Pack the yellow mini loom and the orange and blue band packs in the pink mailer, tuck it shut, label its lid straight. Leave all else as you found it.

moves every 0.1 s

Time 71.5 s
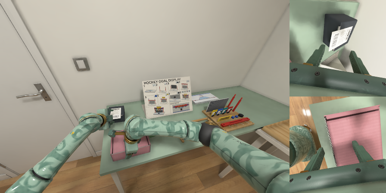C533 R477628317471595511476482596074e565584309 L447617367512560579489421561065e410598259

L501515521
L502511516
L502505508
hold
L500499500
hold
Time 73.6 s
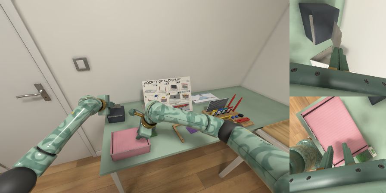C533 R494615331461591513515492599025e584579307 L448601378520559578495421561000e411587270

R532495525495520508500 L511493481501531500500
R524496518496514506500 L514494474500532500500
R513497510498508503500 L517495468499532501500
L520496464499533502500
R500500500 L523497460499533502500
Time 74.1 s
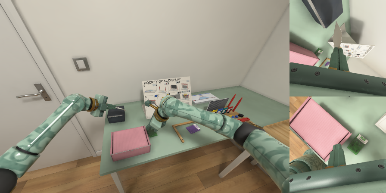C533 R504614339456588517537500593000e595578303 L456598364557561556530422555000e402583267

L525498457499532502500
L529500455499532502500
L531502454499533502500
L533504455500533500500
L533507458499532499500
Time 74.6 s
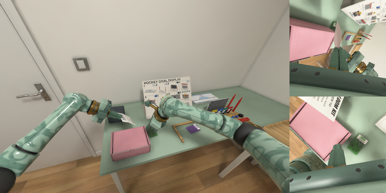C533 R504614339456588517537500593000e595578304 L470598342576563517557423530000e403582268

L526509468498526497500
L517509479498518496500
L508507489499510497500
hold
hold
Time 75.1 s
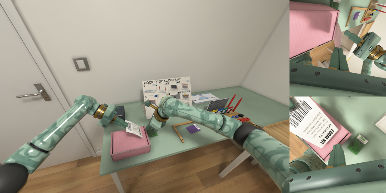C533 R504614339456588517537500593000e595578303 L478601333580559493560421514000e408583270

hold
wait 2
R500499499
R500499498
hold
hold
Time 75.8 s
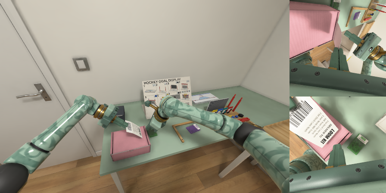C533 R504614339456588517537500593000e595578304 L478601333580560493560421514000e408583271

hold
L499507499499500500500
L498515498
L495518497499501500500
L491517497
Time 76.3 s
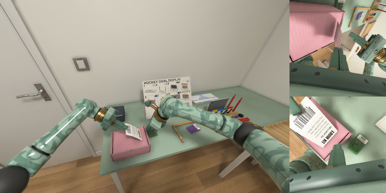C533 R504614339456588517537500593000e595578303 L476607332580559492560421515000e408585269

L489516497
R499500499 L488515496
R493503498 L488515496
R485507496 L490516497
R475512493 L492518498
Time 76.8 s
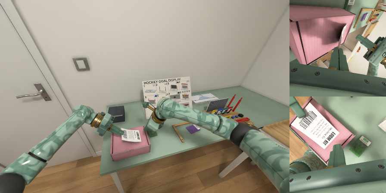C533 R501615338456588517537500593000e592579304 L471615331580559492560421515000e406588266

R468515491500499500500 L493518498
R468517491 L495517498
R472517492 L497515499
R484515495 L499508500
R494512498
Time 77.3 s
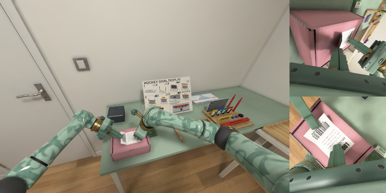C533 R487624335456588517536500593000e580586305 L469622330580559492560421515000e407591265

R500507499
R501502499
R499495499
R495490498
R484491496
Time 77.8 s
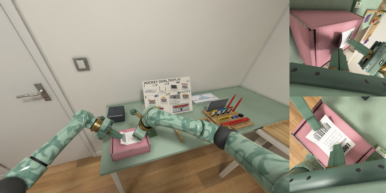C533 R485623334456588517536500593000e579585306 L469622330580559492560421514000e407591264

R477500494
R482506496
R493509498
R500506499
hold
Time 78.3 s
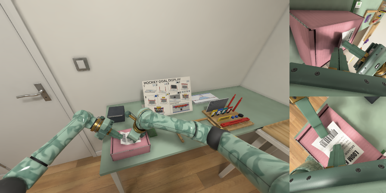C533 R479625333456588517536500593000e573587306 L469623330580560492560421514000e407591265

R501502500
hold
hold
L502498500499500500514
L503496500
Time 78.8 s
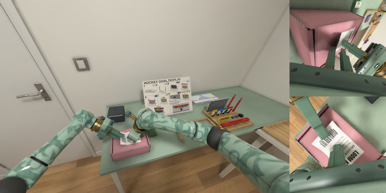C533 R479625333456588517536500593000e573587306 L469622330580560492560421515014e407591265

L503496500
L501497500
L495494500
L488490501
L480484502
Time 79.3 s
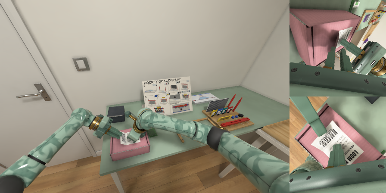C533 R479625332456588517536500593000e573587306 L467619331580559491560421515014e406589265

R500500500 L476483501500500500515
R497494499 L470480499
R491488497 L464476498500500500530
R477490494 L460474496
R467498491 L459474495500500500516
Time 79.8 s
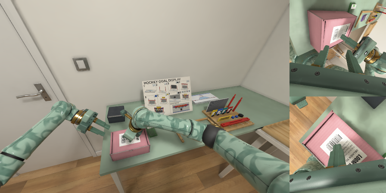C533 R473622331456588517536500593000e569586308 L449607330580560492560421515059e397582263

R474507493 L459475495
R489511497 L460475496500500500508
R499508499 L468480496
R502501500 L477485497500501500500
R503492500 L488493498
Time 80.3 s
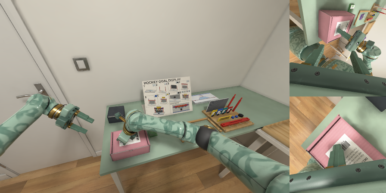C533 R468625330456588517536500593000e563588307 L432597328580559492560421515070e389574261

R508482501500500500512 L496497499
R518472502
R528467502500500500517e525487505
R536468501
R539471501500500500517
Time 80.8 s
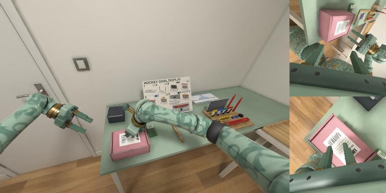C533 R479612330456588517536500593028e572582310 L432597328580559492560421515070e388573260

R541473501
R541474501500500500516
R541473501
R540474501499500500509
R533478501
